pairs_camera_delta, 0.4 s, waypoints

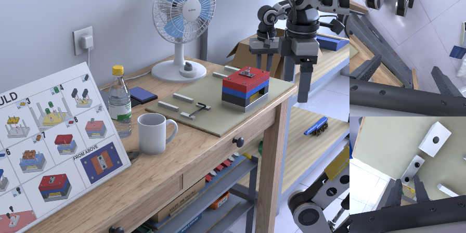R 328 -170 1911, 0 89 45, -99 5 -11, 26. L 274 -69 1171, 0 89 46, 5 45 -89, 110. Base. Camera 754, 0 -89 -46

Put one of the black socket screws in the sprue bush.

R: position x=+0 y=+0 z=+0 rotation rx=+0.5 ry=+0.0 rz=+0.0 grip=-26 | L: position x=+0 y=+0 z=+0 | base forward=+0 left=+0 turn_left=+0.0
